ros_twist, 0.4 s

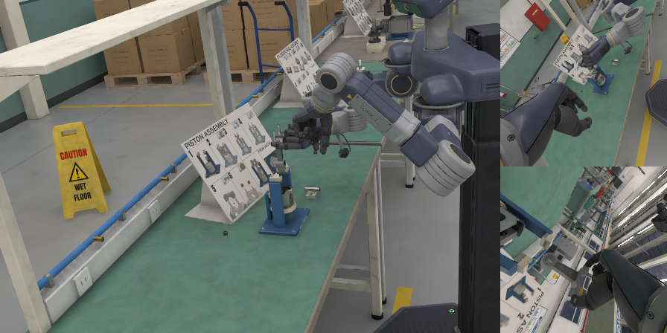R 495 25 278, 95 -30 -3, 30 95 -2, 39, tips 15 9 124, 15 82 125, 6 45 63, -10 43 56, -22 42 51. L 395 302 352, 0 0 -100, -50 87 0, 5, tips 15 -32 124, 15 -61 126, 6 -44 75, -10 -40 66, -21 -39 60. Base. Camera 466 1600 874, 7 -92 -39, -99 -2 -13

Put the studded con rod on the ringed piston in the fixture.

right_twist: {linear: {x: 0.011, y: 0.011, z: -0.115}, angular: {x: 0.04, y: -0.05, z: -0.04}}
right_gripper: {position: 0.024}
right_thumb: {thumb_x: 0.000, thumb_y: 0.000, thumb_z: 0.000}
right_index: {index_x: 0.000, index_y: 0.000, index_z: 0.000}
right_middle: {middle_x: 0.000, middle_y: 0.000, middle_z: 0.000}
right_ring: {ring_x: 0.000, ring_y: 0.000, ring_z: 0.000}
right_little: {little_x: 0.000, little_y: 0.000, little_z: 0.000}
left_twist: {linear: {x: 0.000, y: -0.002, z: 0.001}, angular: {x: 0.00, y: 0.00, z: 0.00}}
left_gripper: {position: 0.005}
left_thumb: {thumb_x: 0.000, thumb_y: 0.000, thumb_z: 0.000}
left_index: {index_x: 0.000, index_y: 0.000, index_z: 0.000}
left_middle: {middle_x: 0.000, middle_y: 0.000, middle_z: 0.000}
left_ring: {ring_x: 0.000, ring_y: 0.000, ring_z: 0.000}
left_little: {little_x: 0.000, little_y: 0.000, little_z: 0.000}
cmd_vel: {linear: {x: 0.000, y: 0.000}, angular: {z: 0.000}}
